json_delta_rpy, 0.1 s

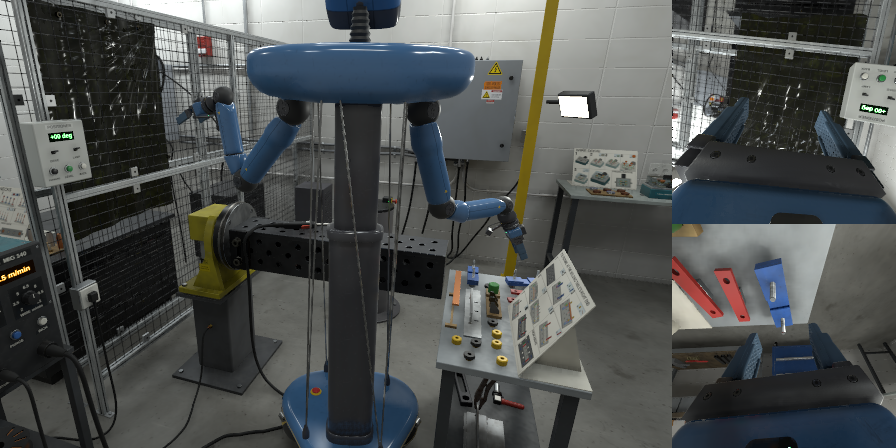R 273 -697 154, -5 -43 -90, 100 -9 -2, 67. L 346 676 670, 46 78 -42, -86 50 0, 94. Base. Camera -1322 13 791, 95 4 -31, 4 -100 1

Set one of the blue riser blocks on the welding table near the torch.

{"right": {"position": {"x": -3.6, "y": -8.1, "z": -13.9}}}
